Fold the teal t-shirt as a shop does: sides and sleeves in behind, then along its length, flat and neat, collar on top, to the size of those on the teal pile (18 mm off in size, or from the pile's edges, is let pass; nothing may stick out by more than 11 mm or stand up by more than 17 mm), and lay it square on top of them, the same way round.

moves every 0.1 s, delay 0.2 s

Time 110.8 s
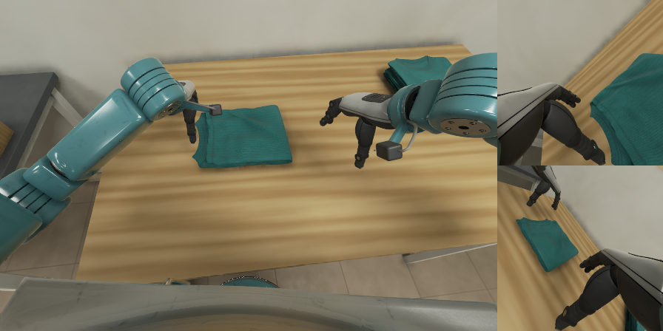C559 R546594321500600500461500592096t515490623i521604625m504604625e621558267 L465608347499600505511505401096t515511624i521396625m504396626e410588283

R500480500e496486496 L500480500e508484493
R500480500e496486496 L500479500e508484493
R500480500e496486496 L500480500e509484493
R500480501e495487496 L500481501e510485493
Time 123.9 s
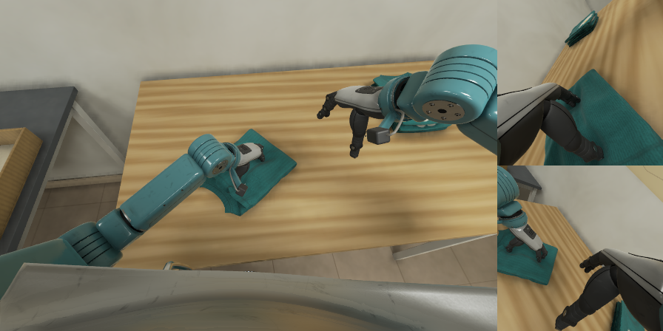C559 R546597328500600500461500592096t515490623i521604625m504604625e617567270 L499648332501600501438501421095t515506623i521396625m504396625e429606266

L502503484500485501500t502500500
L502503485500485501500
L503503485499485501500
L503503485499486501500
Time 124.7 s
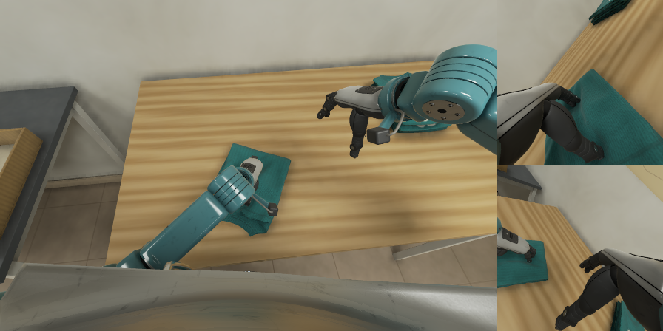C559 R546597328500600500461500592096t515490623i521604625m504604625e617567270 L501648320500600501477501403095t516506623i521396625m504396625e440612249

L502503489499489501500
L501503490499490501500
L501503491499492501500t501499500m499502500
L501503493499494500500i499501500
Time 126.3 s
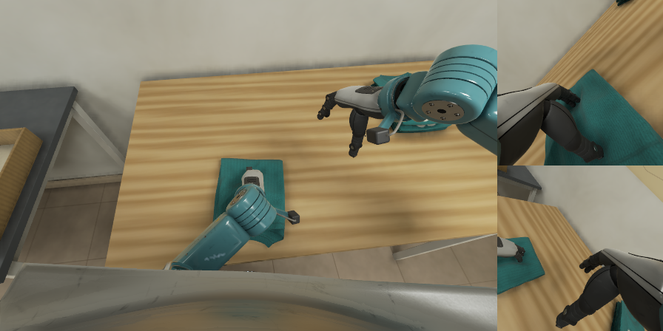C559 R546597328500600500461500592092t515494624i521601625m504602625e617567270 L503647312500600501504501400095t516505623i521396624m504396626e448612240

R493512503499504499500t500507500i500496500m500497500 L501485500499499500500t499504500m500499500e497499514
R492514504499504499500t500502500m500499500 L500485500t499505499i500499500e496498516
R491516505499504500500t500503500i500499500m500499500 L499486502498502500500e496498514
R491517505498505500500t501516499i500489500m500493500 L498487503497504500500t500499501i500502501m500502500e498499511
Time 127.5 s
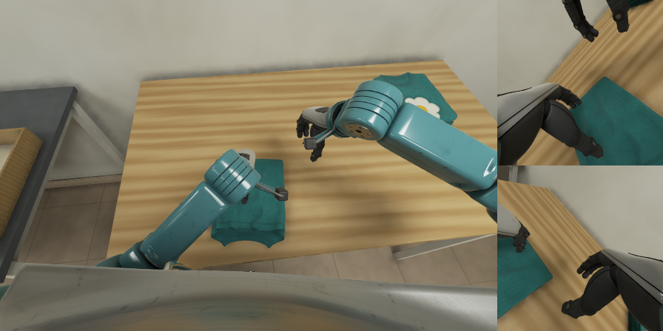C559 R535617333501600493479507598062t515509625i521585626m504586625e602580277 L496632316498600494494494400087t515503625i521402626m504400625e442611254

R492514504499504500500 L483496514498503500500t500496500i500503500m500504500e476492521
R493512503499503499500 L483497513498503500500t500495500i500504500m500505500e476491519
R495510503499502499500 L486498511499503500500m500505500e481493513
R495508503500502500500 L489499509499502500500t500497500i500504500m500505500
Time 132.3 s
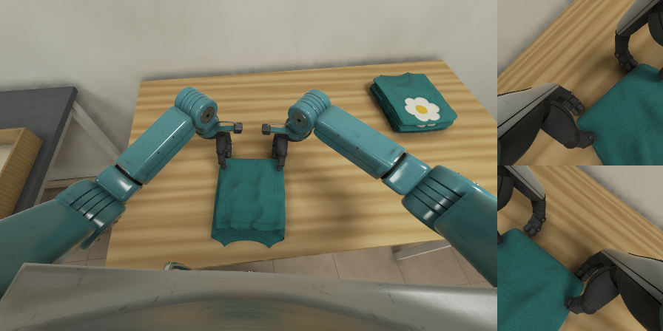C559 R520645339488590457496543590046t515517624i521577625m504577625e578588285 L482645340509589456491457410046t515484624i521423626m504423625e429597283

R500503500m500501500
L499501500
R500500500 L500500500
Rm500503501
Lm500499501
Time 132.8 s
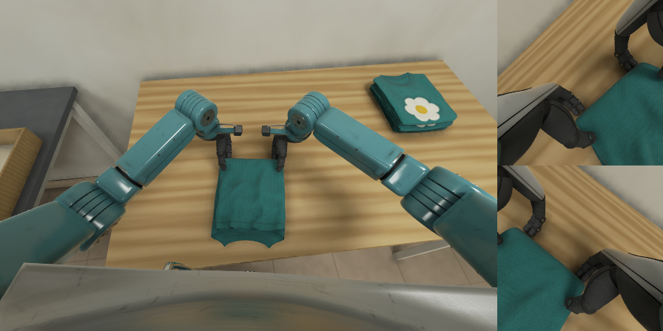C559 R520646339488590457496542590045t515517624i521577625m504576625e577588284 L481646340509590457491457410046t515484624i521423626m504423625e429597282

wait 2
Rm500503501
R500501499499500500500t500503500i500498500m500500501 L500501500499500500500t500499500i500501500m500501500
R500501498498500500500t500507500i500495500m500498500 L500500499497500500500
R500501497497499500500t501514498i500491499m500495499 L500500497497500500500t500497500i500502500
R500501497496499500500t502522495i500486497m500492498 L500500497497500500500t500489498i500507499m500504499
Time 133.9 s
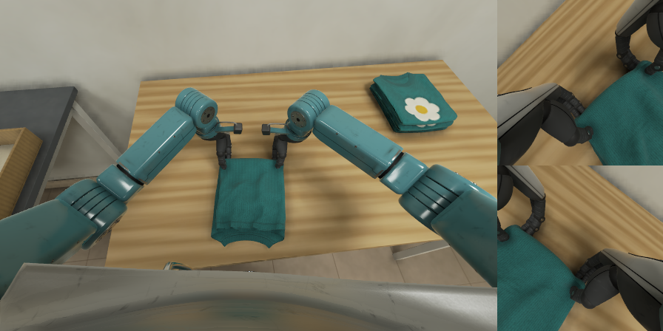C559 R520646338489587453496547588012t517538620i521562623m504568623e577588285 L481646339509587452491452412024t516470622i521432624m504429624e430597283

R499500498497500500500t499488504i500507502m500503502 L500501497498500500500t500497500i500503500m500503500
R499501498497500500500t499487504i500507502m500503502 L500501497498500500500t499506502i500498501m500498501
R500501498t499493502i500503501m500500501 L500501497498500500500t498513504i500494502m500496502
R500501498 Lt498515504i500492502m500495502
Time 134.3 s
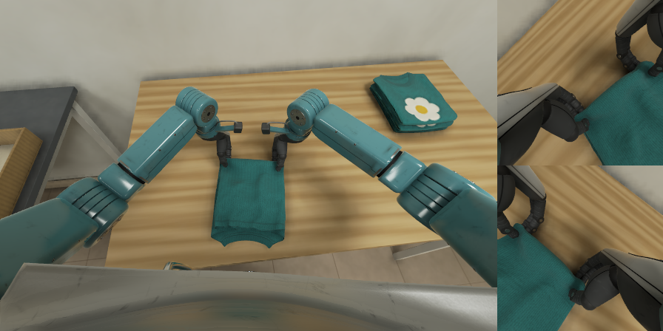C559 R520646336489585449496551586024t516529623i521567625m504569625e576587285 L481646338509585449491449414007t517460620i521439623m504436623e431596284

R500502498t500504500m500501500 L500501499t499510503i500496502m500499501
Rt501511498i500495499m500499499 L500502499t500504501
R500502499t502521494i499489497m500495498 Lt500498500i500499500m500499500
R500503498t503531488i499481494m500491497 L500502499t501487497i500505498m500502499
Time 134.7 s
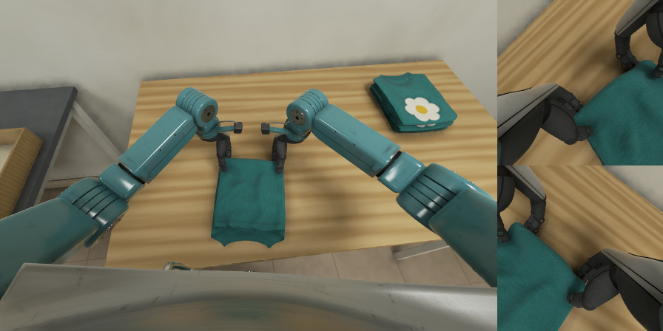C559 R520646336489585448496552585027t515526624i521569625m504568625e575588285 L481646337509585447491448415026t515474624i521432625m504432625e431597284

Rt504533484i499478492m500489497 Lt502476493i499513496m500506498
R500502499m500490497 L500502499t503470488i499518494m500509497
Ri500479492 L500502499t503475489i499516494m500508497
R500502499t503527485i500478491m501491497 Lt503478490i500515495m500507498
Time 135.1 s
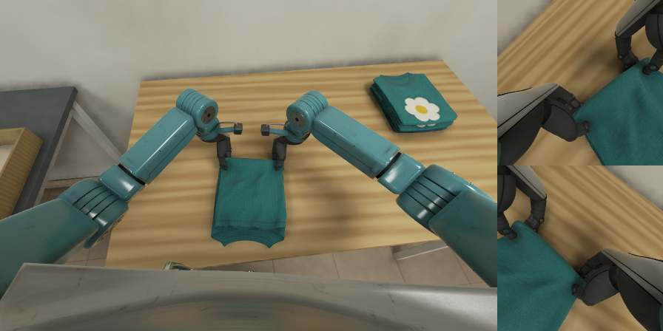C559 R520647335489585448496552585006t516542621i520562624m504563623e576588285 L482647337509585448491448415007t516460621i521439623m504436624e431597283

Rt503528485i499477491m501490497 L500501499t502484493i500511496m500504499
R500503498 L500502499t501491497i500508498m500502500
Rt502530484i496477490m500489496 L500502499t501490497m500503500
R500503498i496476490 L500503498t501486495i499511497m500504500
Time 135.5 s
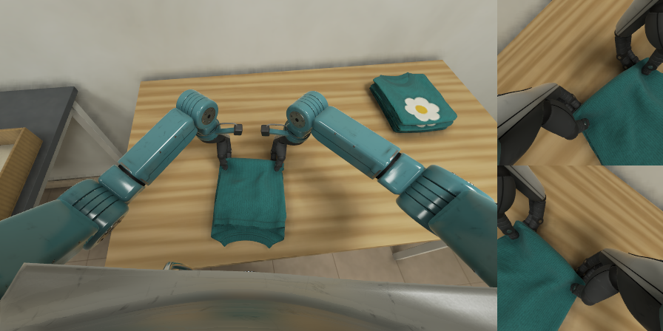C559 R520647335489585448496552586005t518541621i524562624m505561623e576588285 L482647336509585447491448415005t516459621i521439624m504439623e431597283

R500503497t502531483m500489495 Lt502481492i499514495m500506498
R500504496t502533482i491481491m500488495 L500503497t502477489i499517494m501508497
R500504496i492480491 L500503496t503473486i499520492m501509496
Lt504470484i499522491m501510496
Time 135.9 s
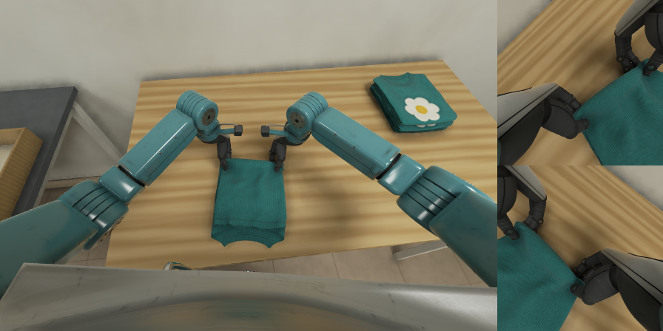C559 R520647335489585449496551586004t517540622i528558624m505561624e576588285 L482647336509585448491449415004t516459622i521439624m504440624e431597283

Rt503534481m500487495 L500502498t504468482i499524489
Ri493479490 Li501524489m500510495
Rt504534481i494478489 Lm500511495
R501503498i495477489 Lt503468482
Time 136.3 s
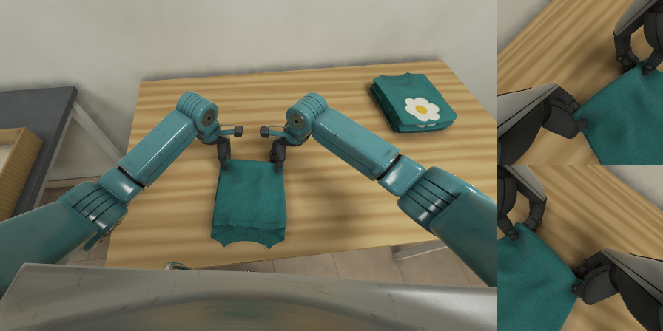C559 R520647335489585449496551586004t516540622i526558625m504560624e576588285 L482647336509585448491449415004t516459622i518439624m505441624e430597282

Li499525489
hold
Rt506535481
Rm501488495 Lt504467481
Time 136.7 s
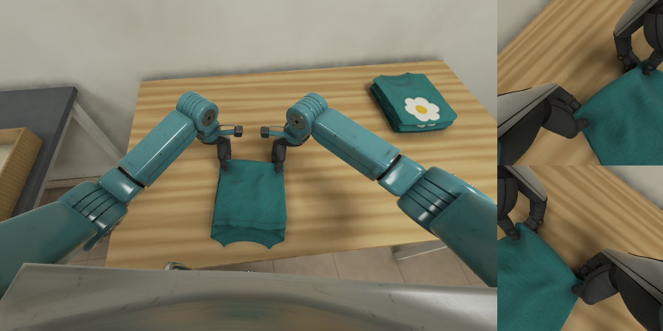C559 R520647335489585449496551586004t515540623i522558625m503559624e576588285 L482647335509585448491448415003t516459622i520440625m504441624e430597282

R501501498 L500500499m501511495
R501496498i498476488 L500495499
R501491498500500500500m502487494 L500490499
R500486498501500500500i498475488 L500486499501500500500t504469483i499523489
R500483498501501500500t506533482i500477489 L500482498502500500500t502476488i500519492m499508497
R501480498501501500500t504526488i500481493m500490496 L500480497502500500500t501482493i498514495m499506498
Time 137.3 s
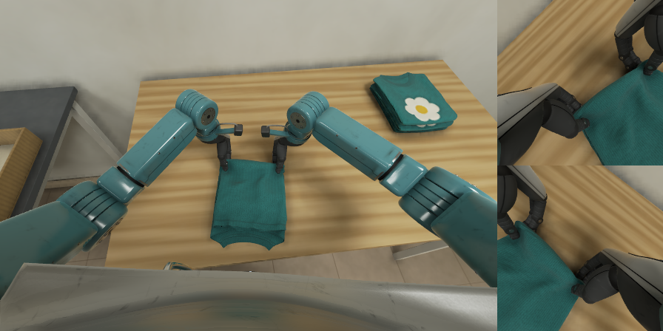C559 R520645334489585448496552586004t514541623i520559625m503560625e577588284 L482645335509585447491448415003t517458622i520440625m505441624e430597282

R501478498502500500500t503519492i500486495m500492497 L501479497502500500500t499486494i495511496m499505498
R501477497502500500500t503516494i501489496m500494498 L502477497t500485495
R501475495503500500500i500488496m500493498 L501474496503500500500
R501473494505500500500 L501473494506500500500
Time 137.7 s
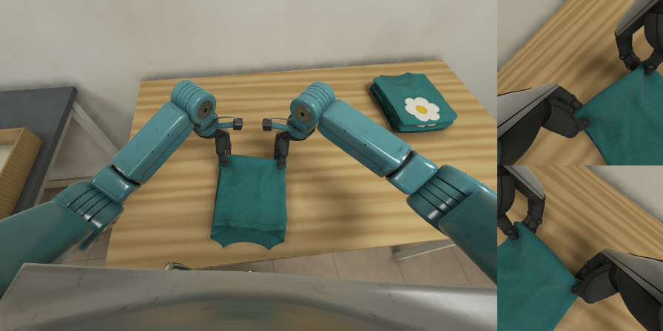C559 R520637333489586451497549587004t514540623i521559625m504560625e580587285 L482637334509586450491451413004t517459623i521440625m504441625e429597282

R501471492507500500500 L502472492507500500500t501485494
R502470491508500500500t502518493m501493497 L502471491508500500500
R503470490508500500500 L503469490508500500500
R503470489508500500500e513492500 L503469489508500500500
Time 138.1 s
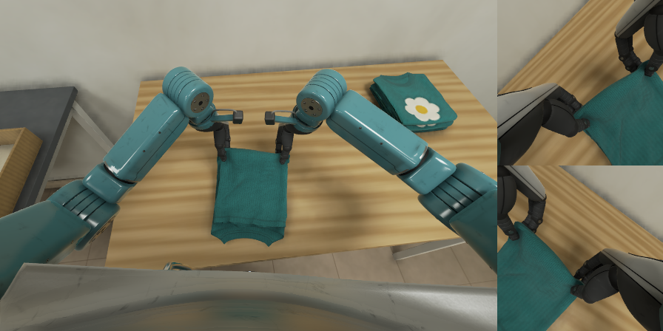C559 R521626331488590457497542590005t515539624i522559625m503560626e584585284 L483626332509590457491458410004t516459623i521439625m504440625e427597283

R502468490509500499500i498488495 L502468490509500500500
R501468492509500499500 L502468492509500500500m501506498e492491509
R501468494510500500500 L501468494510500500500e485483516
R501467496510499500500 L500467495510500500500e483479519
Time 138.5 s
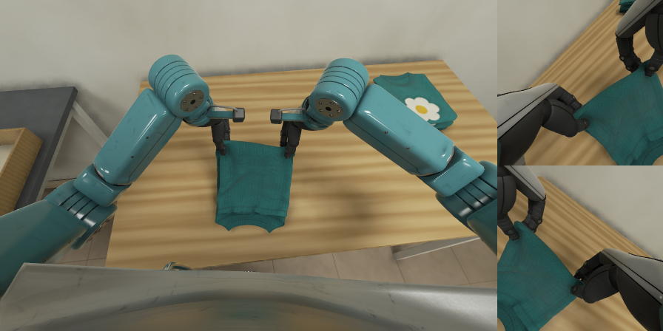C559 R522612327489595470497530595005t515540624i522559626m504560626e589583284 L484612328509595469491470405004t516459623i521439625m504440625e426596283

R500467496511499499500 L501467495511500499500e485477519
R500468496511500499500 L501468496511500499500e486474519
R500470497510500500500e506482509 L500470497510500500500e488473518
R500471498510500500500e509475511 L500471498510501500500e491475516
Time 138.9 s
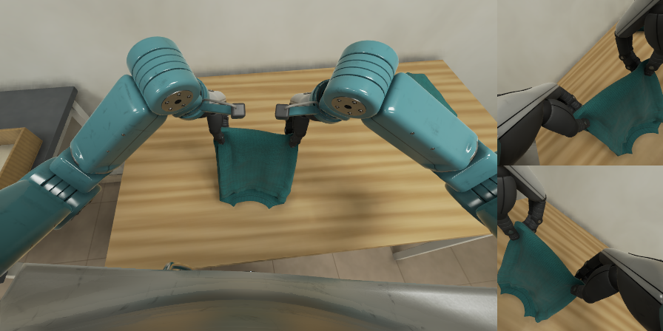C559 R522598325489598485497514599005t515540624i521559625m504560626e591579286 L484598326510598485491486401004t516459623i521439625m504440625e419588290

R500473500510500500500e508474511 L500473500510500500500e493476514
R499475501509500500500e506476510 L500475501509500500500e494476513
R499477503508500500500e505475510 L499476503507500499500e493476512
R499479505507500499500e502479508 L499478505507500499500e492476510
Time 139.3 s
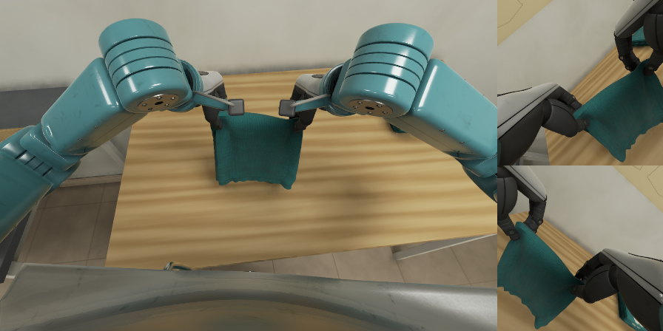C559 R522587325490599499497500600004t515540624i521559625m504560626e594570290 L484587326510600499491500400004t516458623i521439625m504440625e415577297

R499481506506500499500e499485506 L498481506507500500500e491476508
R498483506506500500500 L498483506506500500500e491477507
R498486505505500500500 L498486505505500500500e492480505
R498488505504500500500 L499488505504501500500e494484503
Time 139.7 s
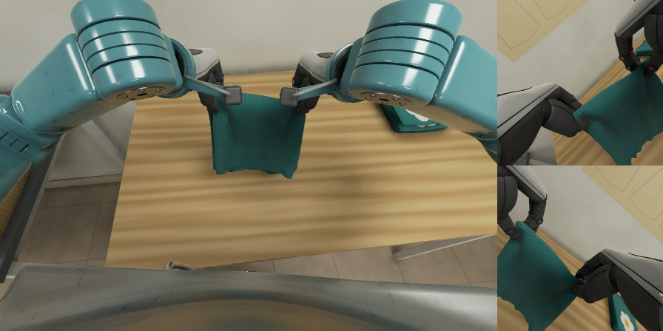C559 R522577327491599512497488599004t515540624i521559625m504560626e595561294 L484576328510599512491513401004t516458623i521439625m504440625e412566302

R499492504503500500500 L500491503503500500500e496489503
R500496502502500500500
L500499501
R500500500
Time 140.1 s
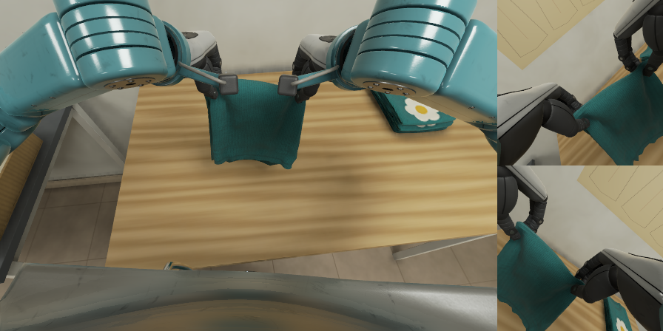C559 R521571329491598518497482598004t515540624i521559625m504560626e594559295 L483571330510598518491519402004t516458623i521439625m504440625e410559304

hold
hold
hold
hold
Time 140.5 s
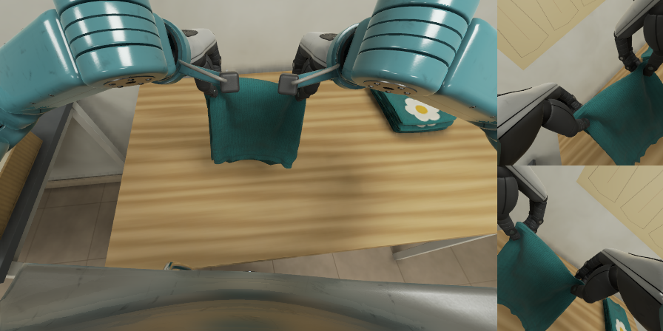C559 R521571329491598519497481598004t515540624i521559625m504560626e594559295 L483571331510598518491519402004t516458623i521439625m504440625e410559304

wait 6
B500496500
B501489501
B502481502
L502500500 B503474503
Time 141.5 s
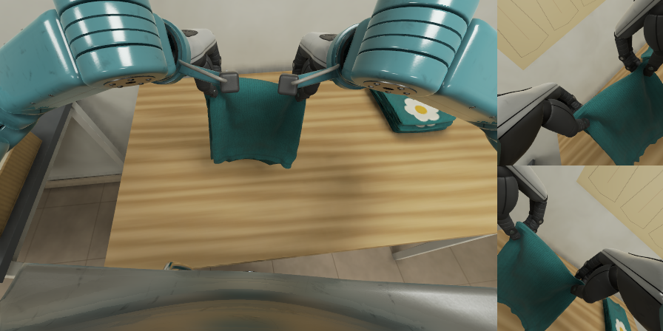C559 R521571329491598519497481598004t515540624i521559625m504560626e594559295 L483571331510598518491519402004t516458623i521439625m504440625e410559304

B503468504
B504462505
B504456505
B505451505
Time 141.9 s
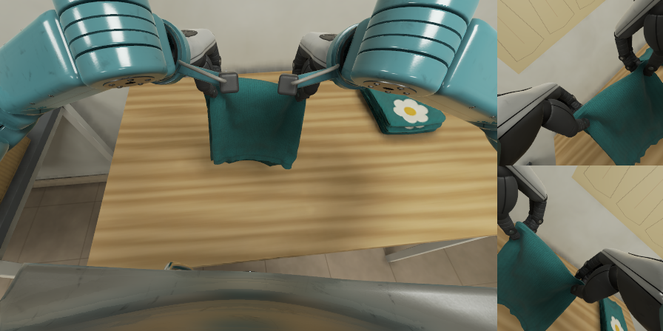C559 R521571329491598519497481598004t515540624i521559625m504560626e594559295 L483571331510598518491519402004t516458623i521439625m504440625e410559304

B505446506
B506442507
B506439507
B506436507
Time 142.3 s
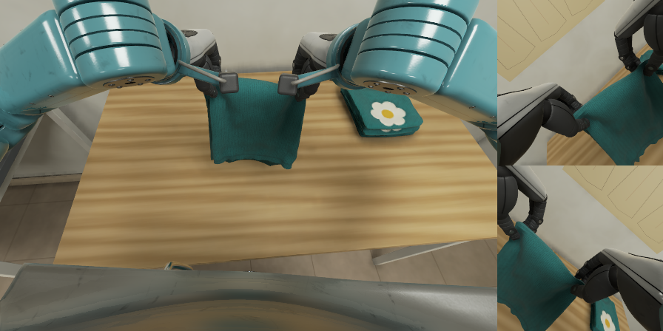C559 R521571329491598519497481598004t515540624i521559625m504560626e591559295 L483571331510598518491519402004t516458623i521439625m504440625e407559304

B507433508
B507431508
B507431508
B507431508
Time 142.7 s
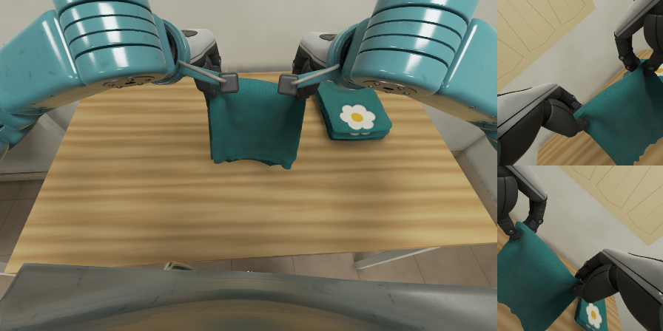C559 R521571329491598519497481598004t515540624i521559625m504560626e590559295 L483571331510598518491519402004t516458623i521439625m504440625e406559304

B507432508
B507434508
B506436507
B506438507
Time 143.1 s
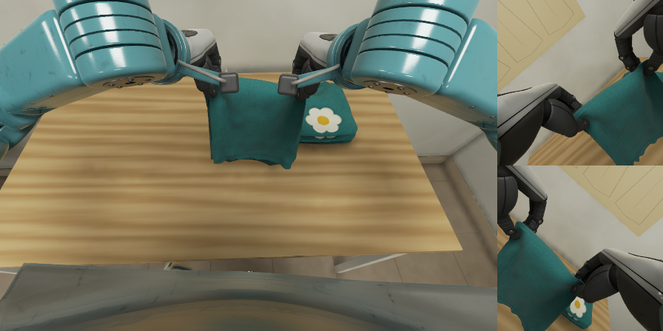C559 R521571329490598519497481598004t515540624i521559625m504560626e590559295 L483571331510598518491519402004t516458623i521439625m504440625e406559304

B506442507
B505446506
B505451506
B504457505
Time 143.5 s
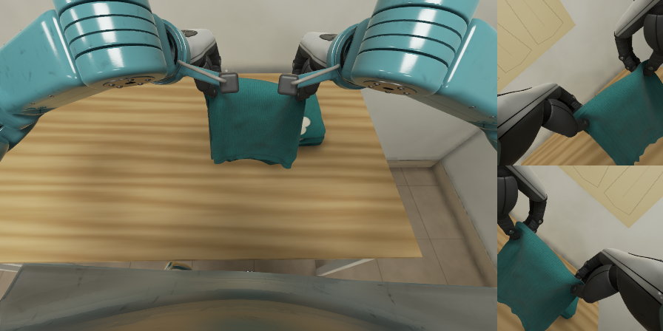C559 R521571329490598519497481598004t515540624i521559625m504560626e590559295 L483571331510598518491519402004t516458623i521439625m504440625e406559304

B504462504
B503468504
B502475503
B502482502
